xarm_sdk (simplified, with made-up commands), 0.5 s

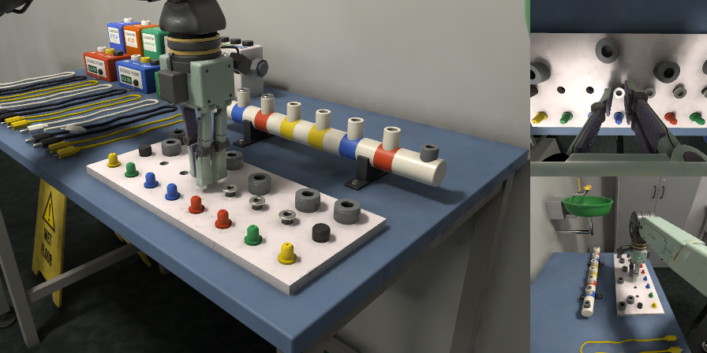R 593 -113 838, 0 0 -100, 3 -100 0, 18. Base. Camera 252 -593 1099, 62 66 -43, 72 -69 -2
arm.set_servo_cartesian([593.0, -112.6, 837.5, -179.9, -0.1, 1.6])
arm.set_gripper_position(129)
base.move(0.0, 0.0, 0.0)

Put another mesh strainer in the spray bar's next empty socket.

arm.set_servo_cartesian([595.9, -112.6, 855.6, -180.0, -0.1, 1.6])
arm.set_gripper_position(106)
base.move(-0.1, 0.2, 0.0)
